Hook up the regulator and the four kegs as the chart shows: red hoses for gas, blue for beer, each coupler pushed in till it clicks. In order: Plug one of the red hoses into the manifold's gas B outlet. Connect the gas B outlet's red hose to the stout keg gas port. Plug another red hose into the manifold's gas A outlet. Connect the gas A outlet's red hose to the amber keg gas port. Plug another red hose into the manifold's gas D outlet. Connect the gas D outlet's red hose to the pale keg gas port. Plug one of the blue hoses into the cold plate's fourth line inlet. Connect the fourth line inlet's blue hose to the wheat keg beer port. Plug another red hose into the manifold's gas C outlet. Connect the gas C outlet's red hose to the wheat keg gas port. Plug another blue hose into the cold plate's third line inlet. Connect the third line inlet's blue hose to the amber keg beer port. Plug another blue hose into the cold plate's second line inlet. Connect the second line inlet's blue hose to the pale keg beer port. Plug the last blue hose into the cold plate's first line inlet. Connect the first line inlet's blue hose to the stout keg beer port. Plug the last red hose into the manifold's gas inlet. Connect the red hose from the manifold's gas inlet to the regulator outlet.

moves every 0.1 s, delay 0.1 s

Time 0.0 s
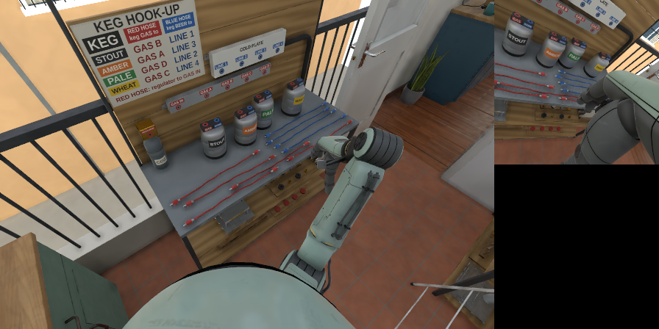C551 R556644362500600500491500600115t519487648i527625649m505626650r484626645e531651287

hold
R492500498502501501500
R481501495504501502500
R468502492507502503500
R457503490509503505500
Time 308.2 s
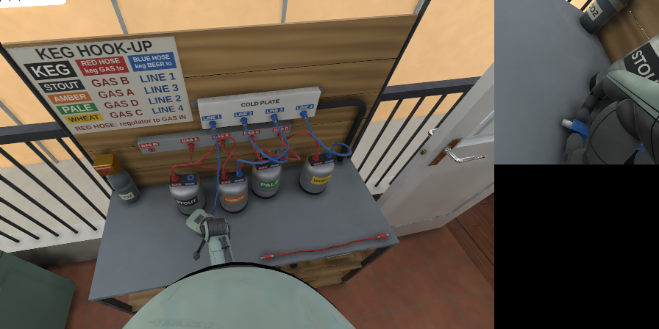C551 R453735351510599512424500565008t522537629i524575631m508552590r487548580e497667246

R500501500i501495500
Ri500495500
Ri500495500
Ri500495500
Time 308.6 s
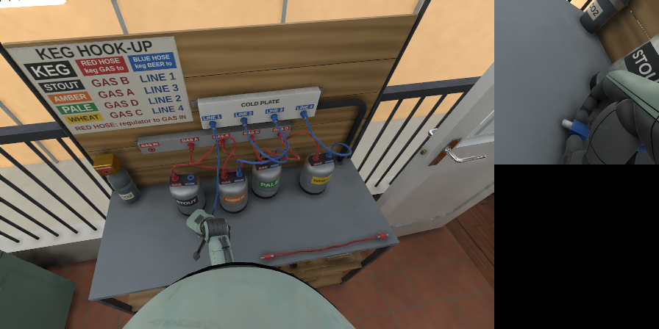C551 R453736351510599512424500565008t522534629i524570631m508552590r487548580e497667246

R500497500t501505498i501496498m500500499r500500499
R500486499500499500500t501511496i502492495m500500496r500500496
R501474499501498500500t501515494i502489493
R502466497504494500500i502488493m500500496r500500496
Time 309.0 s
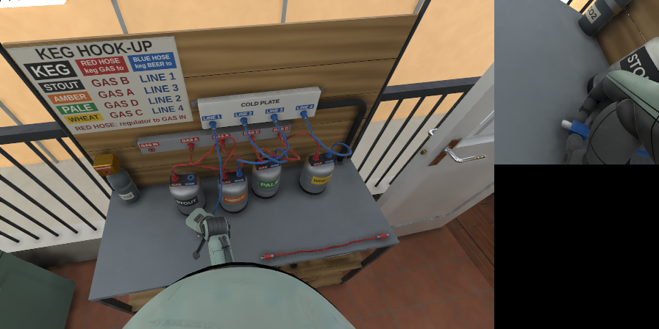C551 R453731351510599513423500564005t522536629i525568631m508552587r487548578e498667246

R503463494507490500500t501513495m500500496r500500497
R504465493509487499500m500500496r500500497
R505468493509486499500m500500496r500500497
R505470493509486500500m500500496r500501497
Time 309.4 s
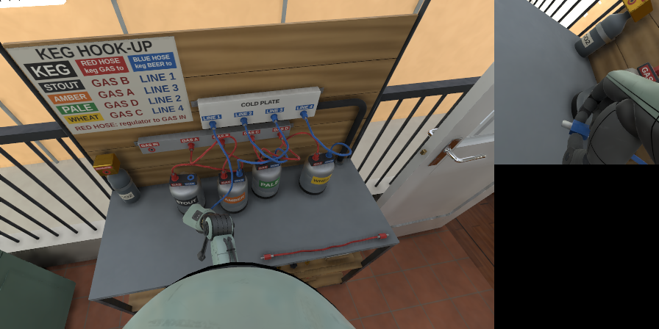C551 R454715349507596526414493550004t522537629i524568631m508552582r487548574e499667241

R505471493510486500500
R504471494511486499500m500500496r500501497
R504471496511486499500
R504472498511487499500m500501497r500501497
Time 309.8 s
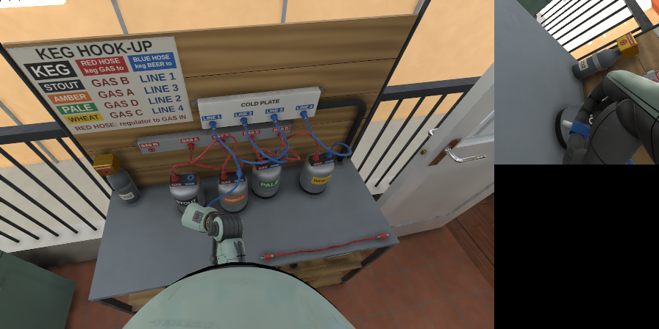C551 R456702347501591542405487529004t521537629i524568631m508553578r487549570e500666235

R504474499512488499500
R503474501513489499500
R503474502514490499500m500501500r500502499
R502476504515490499500
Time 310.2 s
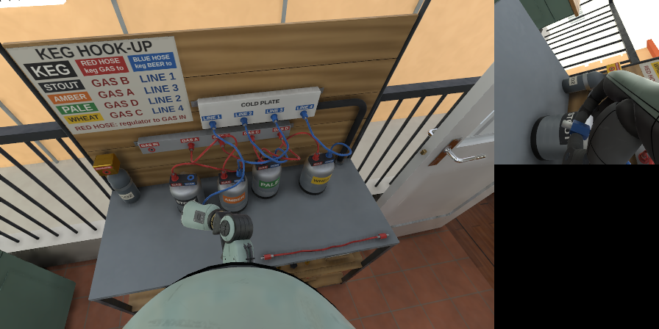C551 R457689347493581558402485509004t521537629i524568631m508554576r487550568e499666232

R502477505515491499500
R502478506515492499500
R501478508515492499500
R499479512515492499500
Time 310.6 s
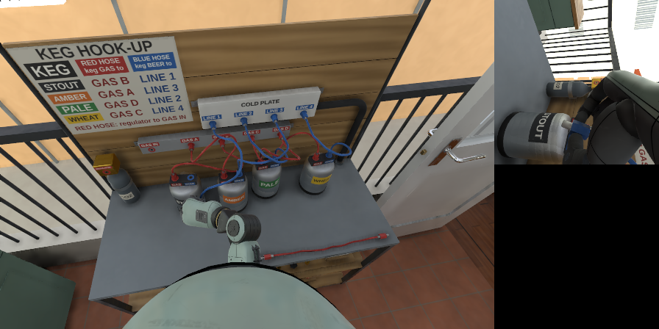C551 R458678350485565574401487491005t521537629i524568631m508554576r487552567e499666231

R497481517516492499500
R493485525515493499500
R488488532513495499500
R485493535510497499500
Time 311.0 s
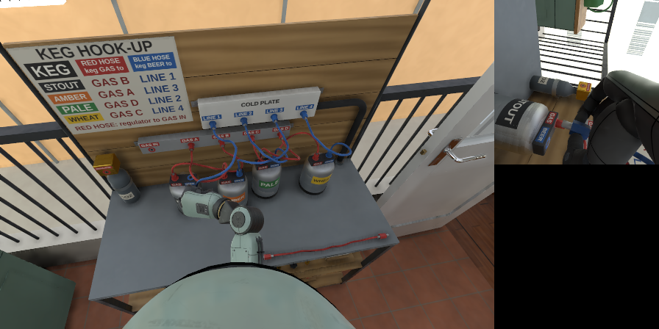C551 R455670360476547585403492478005t521537629i524568631m508554576r487552567e498666237

R484498536507499500500
R484501534505499500500
R486501531503499500500
R488501527
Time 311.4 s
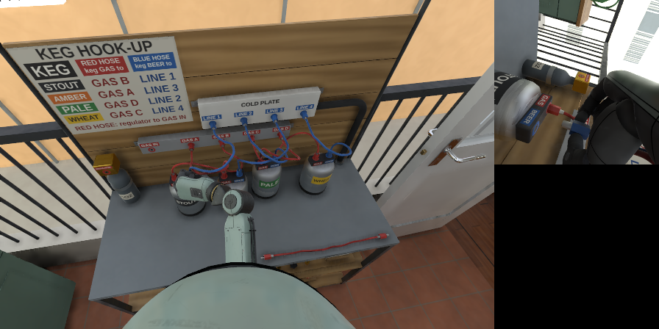C551 R448668375474538589403495474005t521537629i524568631m508554576r487552567e498666250

R489502524
R490502521
R492501517
R496501509
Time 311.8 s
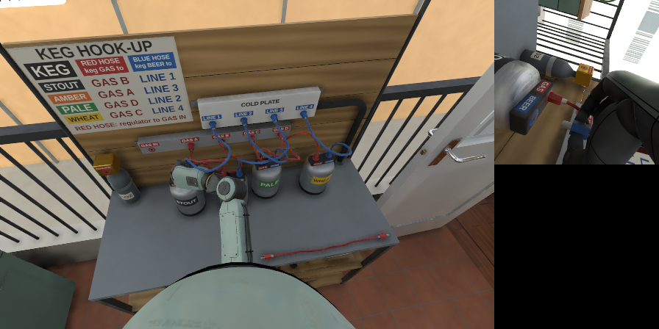C551 R443669386474538589404495474005t521537629i524568631m508554576r487552567e496665261

hold
hold
hold
hold
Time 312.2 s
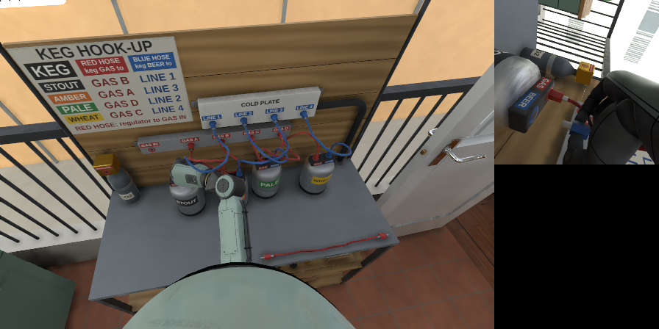C551 R442669387474538589403495474005t521537629i524568631m508554576r487552567e496665263

hold
R500509501501500500500
R500518501502500500500
R499522501
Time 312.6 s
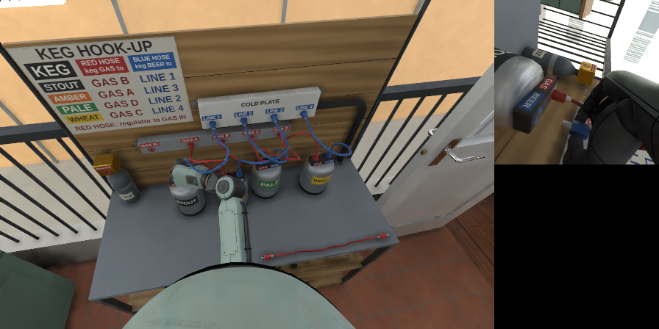C551 R442672388474537589403495474005t521537629i524568631m508554576r487552567e496665263

R499520501501500499500
R500514500
R500509500
R500506500
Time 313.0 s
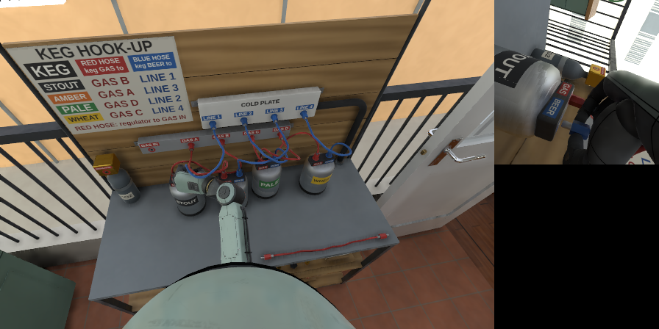C551 R442679388475536590403496474005t521537629i524568631m508554576r487552567e496665261

R500505500500500501500
R501505500
R501505500499500501500
hold
